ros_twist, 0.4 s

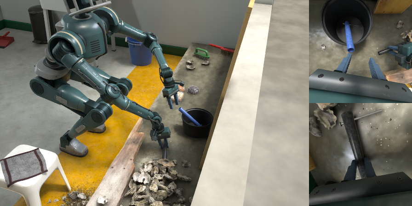R 546 -81 190, 29 8 -96, -92 -24 -30, 24. L 535 128 349, 32 -14 -94, -30 -95 4, 52. Camera 943 -1464 1453, -27 79 -55, 94 33 2

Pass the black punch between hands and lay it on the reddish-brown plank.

right_twist: {linear: {x: -0.009, y: 0.008, z: 0.033}, angular: {x: 0.00, y: 0.00, z: 0.00}}
right_gripper: {position: 0.000}
left_twist: {linear: {x: -0.012, y: -0.010, z: 0.000}, angular: {x: -0.02, y: -0.03, z: -0.14}}
left_gripper: {position: 0.052}
